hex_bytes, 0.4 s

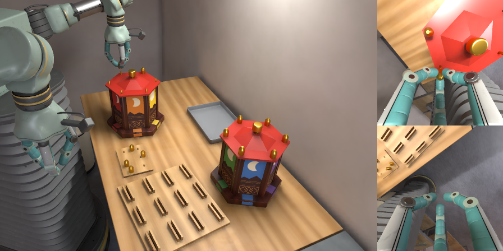R -259 433 434, 0 100 0, -63 0 -77, 17, tips 0 -17 146, 14 8 147, -14 9 146. L -241 482 1030, 0 100 0, 45 1 -90, 10, tips 0 13 145, 11 -6 145, -12 -7 145. Base. Camera 713, 2 60 80, 100 -4 0

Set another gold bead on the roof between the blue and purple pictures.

800800800800800800E1B8008008008008008008008008007FB804853800800800E7B8008008007F97F17FA800800800800800800
